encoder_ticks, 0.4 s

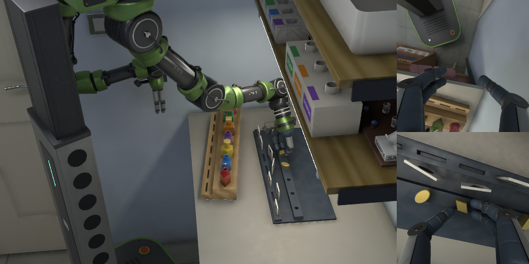R joints -5 31 44 -39 -87 -69, 615 -239 846, 0 0 -100, 16 99 0, 28, tips 0 -23 145, 12 22 146, -12 22 146. L joints -23 -21 122 -41 -99 -96, 335 191 939, 0 1 -100, 38 93 1, 60, tips 0 39 145, 12 -38 146, -12 -38 146. Torso joints 756. Base. Camera -474 -1446 2108, 42 69 -59, 84 -55 -5
1986,2401,2546,1609,1056,1262,28,0,-23,145,12,22,146,-12,22,146,1784,1812,3434,1582,920,951,60,0,39,145,12,-38,146,-12,-38,146,756,0,0,2048

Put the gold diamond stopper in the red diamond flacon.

1986,2402,2536,1609,1063,1268,27,0,-21,146,12,20,147,-12,20,146,1784,1812,3433,1582,920,951,60,0,40,145,12,-38,146,-12,-38,146,756,0,0,2048
